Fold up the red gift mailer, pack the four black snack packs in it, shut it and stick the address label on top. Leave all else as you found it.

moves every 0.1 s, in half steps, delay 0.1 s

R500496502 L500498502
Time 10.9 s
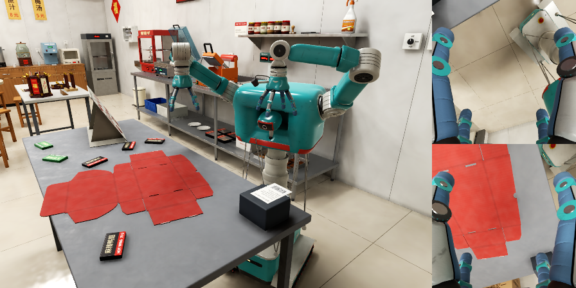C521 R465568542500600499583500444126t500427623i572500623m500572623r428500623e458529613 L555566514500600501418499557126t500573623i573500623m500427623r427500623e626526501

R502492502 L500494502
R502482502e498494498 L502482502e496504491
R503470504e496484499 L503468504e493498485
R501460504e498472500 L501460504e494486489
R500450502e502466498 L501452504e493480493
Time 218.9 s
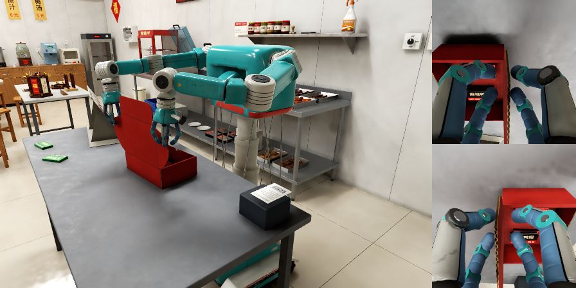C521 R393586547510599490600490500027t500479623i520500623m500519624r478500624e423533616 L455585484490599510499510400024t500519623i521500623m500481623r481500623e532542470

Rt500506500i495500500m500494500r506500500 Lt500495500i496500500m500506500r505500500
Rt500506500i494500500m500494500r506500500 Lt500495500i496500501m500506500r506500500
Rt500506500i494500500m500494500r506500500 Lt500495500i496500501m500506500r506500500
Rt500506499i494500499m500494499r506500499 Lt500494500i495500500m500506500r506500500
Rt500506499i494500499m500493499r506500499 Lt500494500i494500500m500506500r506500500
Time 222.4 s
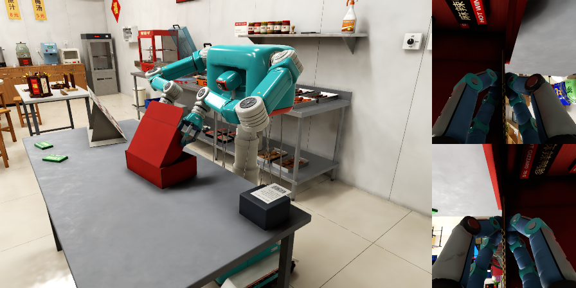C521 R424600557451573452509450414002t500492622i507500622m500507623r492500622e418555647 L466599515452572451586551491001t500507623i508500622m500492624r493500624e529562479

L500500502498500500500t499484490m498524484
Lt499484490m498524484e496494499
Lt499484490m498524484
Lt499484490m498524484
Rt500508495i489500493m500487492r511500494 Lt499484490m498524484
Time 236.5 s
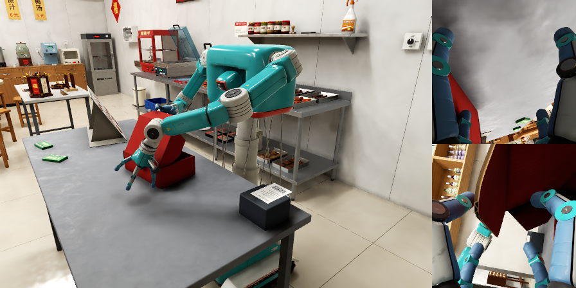C521 R442584555499490401563577491081t500452623i547500624m500546623r452500623e451592679 L423623492455589510492508401126t500573623i573500623m500426623r427500623e517555486

R496488564514488489500
R485480558518468490500
R473470550522448489500
R471462528531458484500
R480460502540482478500e419362482
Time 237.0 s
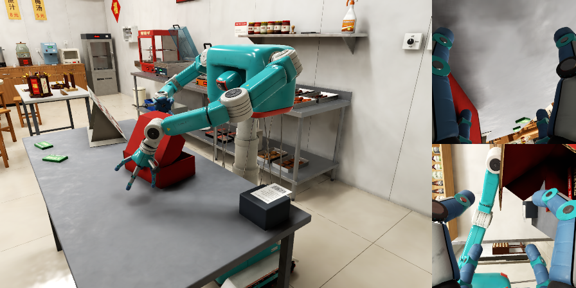C521 R438579570525507403569569523085t500451623i549500623m500549623r451500623e436570693 L423623492455589510492508401126t500573623i573500623m500427623r427500623e517555486

R487460486547498478500e432364467
R490464482545506479500
R492466481541510480500e460370451
R492468481539512482500e471380449 Le500498500
R492468479538512484500e483392444
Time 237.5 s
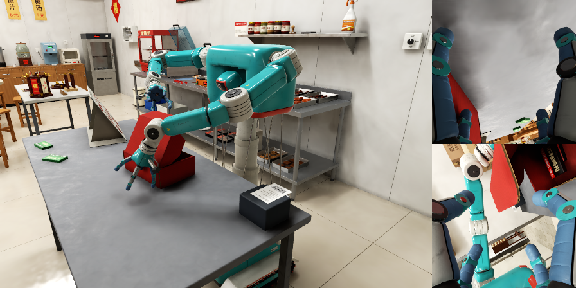C521 R435571566529538412581539544085t500451623i549500623m500549623r451500623e419533684 L423623492455589510492508401126t500573623i573500623m500427623r427500623e517555486

R493468477539514482500e490404439
R497466466549516478500e493408426
R498464458555520479500e497418413
R508470447553524481500e503428402
R522482436544524487500e512430385
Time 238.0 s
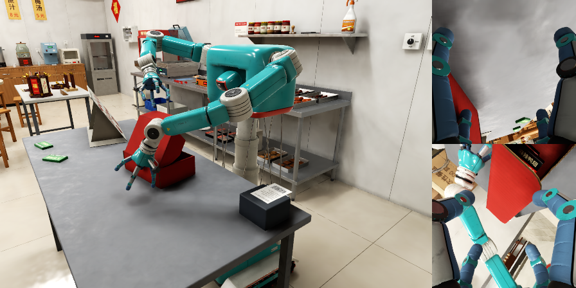C521 R433563557526568431592505540085t500451623i549500623m500549623r451500623e417507666 L423623492455589510492508401126t500573623i573500623m500427623r427500623e517555486

R533494430540524494500e522436377
R539500429536524497500e533448377
R541502429534524497500
R538500427534522497500
R538500427534522497500
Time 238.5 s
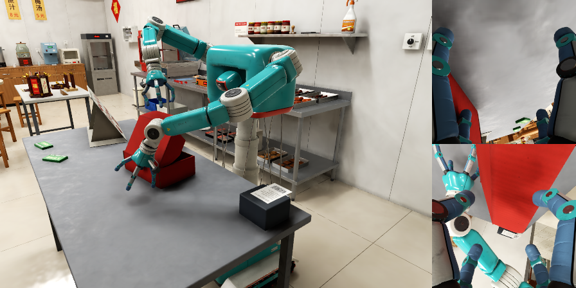C521 R442563538518587455598488517085t500451623i549500623m500549623r451500623e424492633 L423623492455589510492508401126t500573623i573500623m500427623r427500623e517555486

R538500427532522498500
R530500447524516497500
R516498478
R504496499500502500500
hold
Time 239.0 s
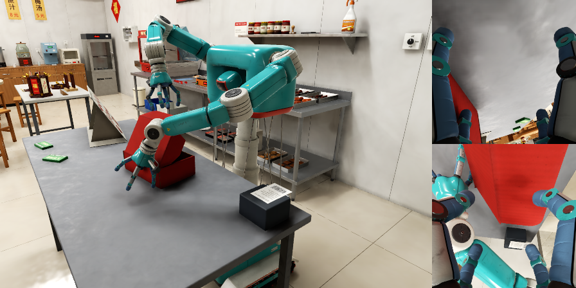C521 R449564525515595472599484500085t500451623i549500623m500549623r451500623e435492610 L423623492455589510492508401126t500573623i573500623m500427623r427500623e517555486

hold
R498506498505498495500
R494520499514496487500
R494532499519494482500
R494534499520494480500
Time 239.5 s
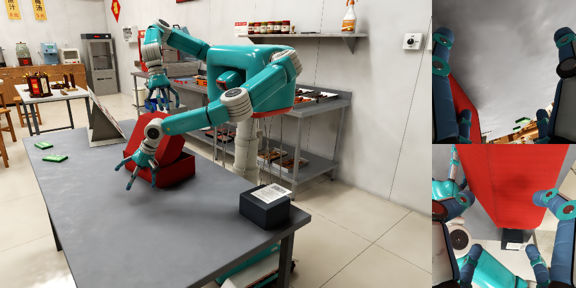C521 R448567525522595478598478501085t500451623i549500623m500549623r451500623e434496608 L423623492455589510492508401126t500573623i573500623m500427623r427500623e517555486

R501530504
R506530509500500498500
R514530518487500515500
R523532524471500530500
R528530527464500536500
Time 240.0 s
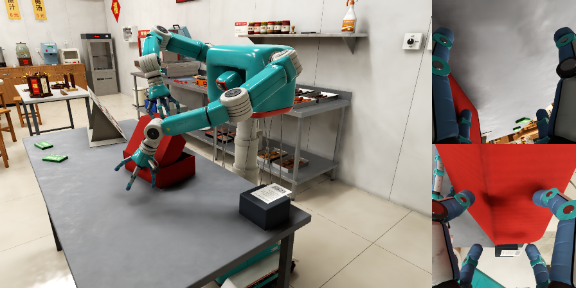C521 R449577528522595479598478503085t500451623i549500623m500549623r451500623e433503606 L423623492455589510492508401126t500573623i573500623m500427623r427500623e517555486

R523526524471500526500
R515524515478500521500
R512524508479500518500
R513524512483500518500
R512524518492498512500e573468459
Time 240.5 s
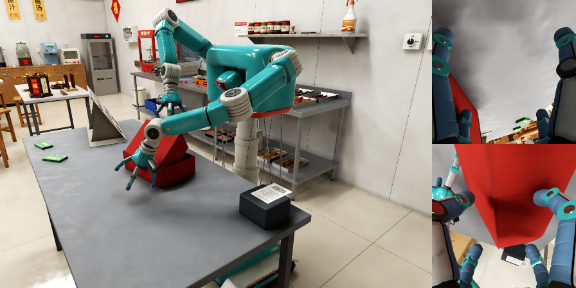C521 R454585532500590456600503505085t500451623i550500623m500549623r451500623e443485606 L423623492455589510492508401126t500573623i573500623m500427623r427500623e517555486

R506518511496498509500e484516501
R496512499487502507500e437542521
R493510493485502509500e441546520
R500510492487500509500i501500499e448548516
R500518492493500505500e457550511
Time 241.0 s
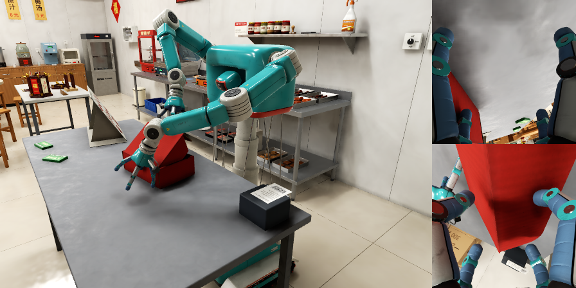C521 R454589533492586449599512505085t500451623i550500623m500549623r451500623e444487604 L423623492455589510492508401126t500573623i573500623m500427623r427500623e517555486

R491526487498500500500e468550502
R485534485505500495500e486538491
R482534483512500487500i497500501e506524478
R484528483512500487500e505522483
R489524486507498493500i496500501
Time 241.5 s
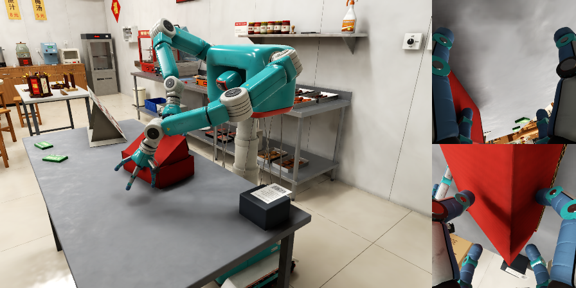C521 R452598530497588453600506505085t500451623i552500622m500549623r451500623e439496602 L423623492455589510493508401126t500573623i573500623m500429624r427500623e517555486

R493526493500498500500i495500501 Lm500497498
R498526500491500508500i494500501 Lm500496498
R505526507487500515500i493500501
R510524508479498518500 Lm500494498
R509514504481498516500i494500501
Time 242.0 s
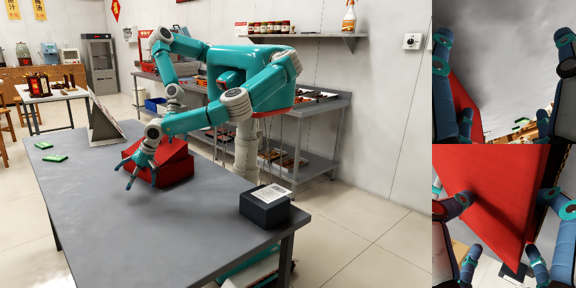C521 R452605531493586450599511505085t500451623i551500623m500549623r451500623e436504602 L423623491455589510493508401126t500573623i573500623m500430624r427500623e516555486

Lm500494498
Ri494500501
R499496496498500500500i494500501
Lm500495497
R500496500503500495500i493500501
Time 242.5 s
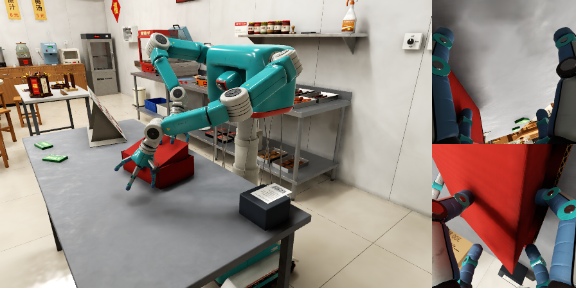C521 R453607531489583445599516504086t500450623i550500623m500549623r451500623e431512605 L423623491455589510493508401126t500573623i573500623m500428624r427500623e517555486

R503496505512498489500
R504494509515498485500 Lm500494497
R505494513517498482500t500502500i493500500 Lm500494497
R507494515519498482500t500503501e535458479 Lm500495498
R509498513515498485500t500504501e522480485
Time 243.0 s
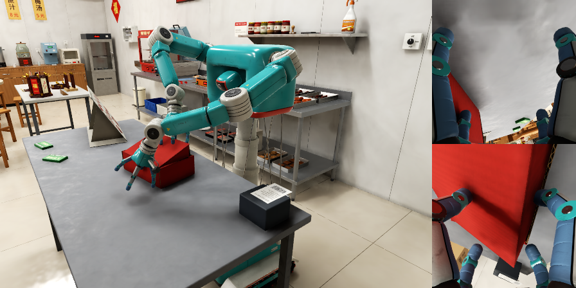C521 R454606534500590456600504507088t500448623i548500624m500549623r451500623e435504602 L423623492455589510492508401126t500573623i573500623m500425622r427500623e517555486

R515512513512500487500t500505501i496500499e498510498 Lm500501501
R518520517510500488500i502500499 Lm500504502
R515520515510500490500t500505500i505500499 Lm500505502
R513520512510500490500t500504500
R512522508507500493500
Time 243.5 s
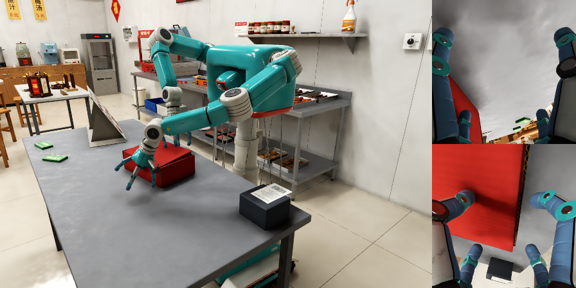C521 R457610537509593465599493507085t500451624i546500623m500549623r451500623e436505601 L423623492455589510492508401126t500573623i573500623m500426623r427500623e517555486

R507522507503500495500i502500500
R503516504
R502510502
Rt500501500
Rt500499500
